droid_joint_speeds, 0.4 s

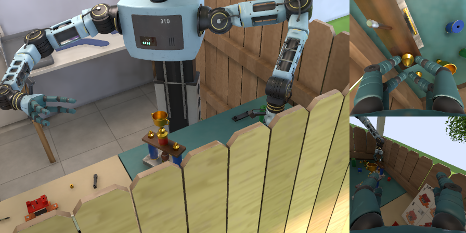R joints 66 64 -73 76 -10 70 153, 542 -226 388, 16 98 -7, 93 -12 35, 112, tips 19 -66 131, 19 66 131, -19 66 131, -19 -66 131. L joints 22 105 -55 118 88 -56 28, 315 454 156, 0 0 -100, -99 -16 0, 25, tips 19 21 130, 19 -21 131, -19 -9 128, -19 9 128. Torso joints 791. Base. Camera 1304 375 1035, -75 -22 -62, -22 97 -8

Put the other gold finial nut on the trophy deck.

[0.00, 0.00, 0.00, 0.00, 0.00, 0.00, 0.00, 0.00, 0.000, 0.000, 0.000, 0.000, 0.000, 0.000, 0.000, 0.000, 0.000, 0.000, 0.000, 0.000, 0.03, 0.06, 0.02, 0.04, 0.06, -0.03, -0.02, 0.73, -0.001, -0.001, 0.003, 0.000, -0.003, -0.001, 0.000, -0.020, 0.006, 0.000, 0.020, 0.006, 0.000, 0.000, 0.000, 0.000]
